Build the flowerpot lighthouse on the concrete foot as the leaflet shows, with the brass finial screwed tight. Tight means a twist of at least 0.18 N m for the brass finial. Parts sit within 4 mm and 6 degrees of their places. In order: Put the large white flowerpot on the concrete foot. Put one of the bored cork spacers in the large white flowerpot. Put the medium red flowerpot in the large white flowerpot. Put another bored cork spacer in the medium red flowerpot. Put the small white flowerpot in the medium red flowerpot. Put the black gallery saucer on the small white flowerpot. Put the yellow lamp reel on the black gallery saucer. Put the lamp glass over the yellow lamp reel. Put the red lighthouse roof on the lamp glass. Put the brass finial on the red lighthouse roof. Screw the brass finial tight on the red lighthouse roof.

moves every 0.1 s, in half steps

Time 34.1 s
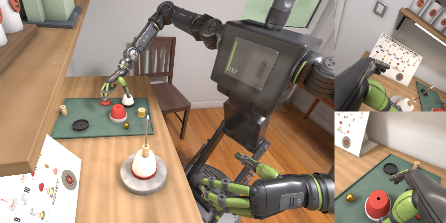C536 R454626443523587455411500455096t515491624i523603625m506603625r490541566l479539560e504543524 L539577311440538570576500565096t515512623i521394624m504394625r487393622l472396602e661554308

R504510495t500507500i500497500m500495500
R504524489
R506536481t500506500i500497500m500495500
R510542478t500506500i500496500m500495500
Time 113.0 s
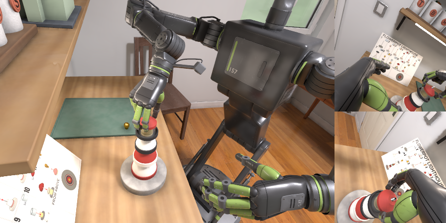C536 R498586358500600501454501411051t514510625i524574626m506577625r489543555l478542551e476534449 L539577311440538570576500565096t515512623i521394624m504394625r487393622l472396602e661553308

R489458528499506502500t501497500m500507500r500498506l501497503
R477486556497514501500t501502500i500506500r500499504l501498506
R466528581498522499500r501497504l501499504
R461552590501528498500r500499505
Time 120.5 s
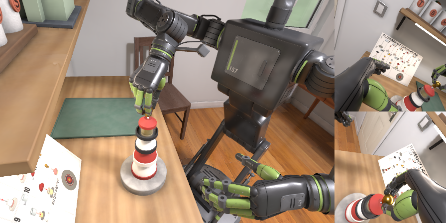C536 R497575358498600499455499411018t515527624i524559625m506563625r490543556l478541551e477528451 L539577311440538570576500565096t515512623i521394624m504394625r487393622l472396602e661553308

R501512503
R499508502
Ri500495499
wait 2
R499502502500520500500
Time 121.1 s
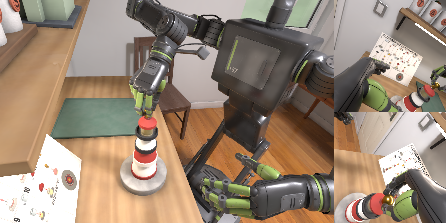C536 R498577358498600499455499411018t515527624i525558626m506562625r490543556l478541551e477529451 L539577311440538570576500565096t515512623i521394624m504394625r487393622l472396602e661553308

R499500502500544500500e508484469
R499500502500570500500
R497500501498592499500
R499500504497604501500
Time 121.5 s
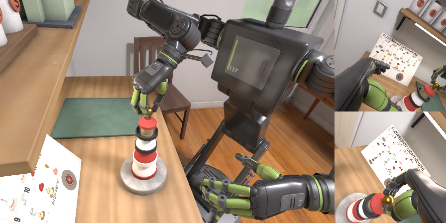C536 R497577358499600500418499443018t514527624i525558626m506563625r490543556l478541551e480525440 L539577311440538570576500565096t515512623i521394624m504394625r487393622l472396602e661553308

R499500504499606502500e548466408
R499500504502604501500e561446413
R500498506502604501500e565450421
R499498508499606502500e567460427
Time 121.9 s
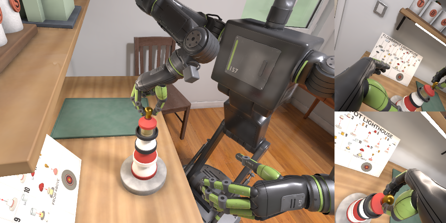C536 R497577358500600501400499508018t514528624i525558626m506563625r490543556l478541551e492516422 L539577311440538570576500565096t515512623i521394624m504394625r487393622l472396602e661553308

R499498508499606502500e567472434
R501498509499604502500e554494440
R502498507497604501500e530528449
R504498508498604499500e523534457
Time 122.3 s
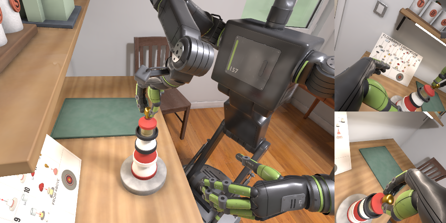C536 R496577358499600501444499583018t515528624i525559626m507564625r490543556l478541551e502514410 L539577311440538570576500565096t515512623i521394624m504394625r487393622l472396602e661553308

R503500509499604497500e530518462
R506500508500602500500e532508467
R506498506497602501500e520510477
R506500506497604501500e496520494
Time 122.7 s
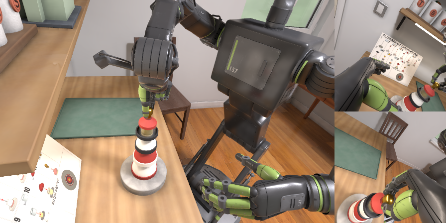C536 R497577359501600501519499598018t516528624i525559626m506563625r490543556l478541551e508517404 L539577311440538570576500565096t515512623i521394624m504394625r487393622l472396602e661553308

R507502504496604499500e461534516
R505502504496604499500e440532539
R505504504496604499500
R506504502498604499500e440504571
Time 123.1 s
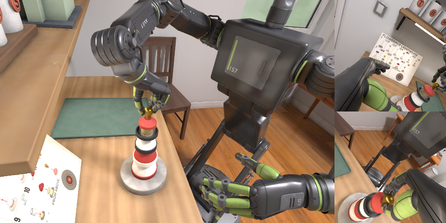C536 R497577359501600500583499556018t516528624i525558626m506563625r490543556l478541551e497520412 L539577311440538570576500565096t515512623i521394624m504394625r487393622l472396602e661553308

R506504502498604499500e437504586
R504504501496606501500
R503504499496606501500
R503504499496604501500
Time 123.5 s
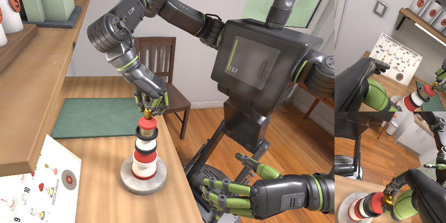C536 R498577359501600500598499480018t516528624i525558626m506562625r490543556l478541551e486517432 L539577311440538570576500565096t515512623i521394624m504394625r487393622l472396602e661553308

R500504500496604501500
R498504499495604503500e498456580
R498502499495600503500
R498500499496580501500
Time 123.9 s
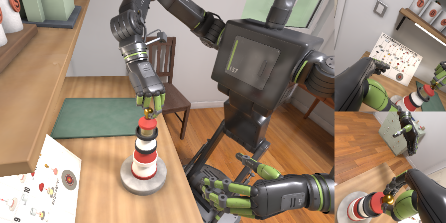C536 R498577359500600500556500417018t516528624i525558626m506562625r490543556l478541551e487506448 L539577311440538570576500565096t515512623i521394624m504394625r487393622l472396602e661553308

R497500501496554501500
R497500501497528501500
hold
hold
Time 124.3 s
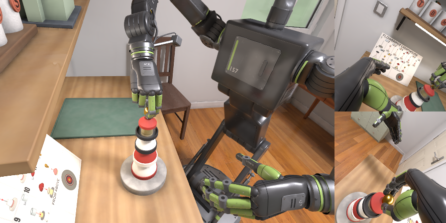C536 R498577358500600499533499405018t516528624i525558626m506562625r490543556l478541551e491499449 L539577311440537570576500565096t515512623i521394624m504394625r487393622l472396602e661553308

R497502503499496502500t500509498i499496498m499496499
R499502502499488502500t500503500i499499500m500499500
R499502504499470502500t500499500i500501500m500501500
R497502503499448502500t500497500i500503500m501503500
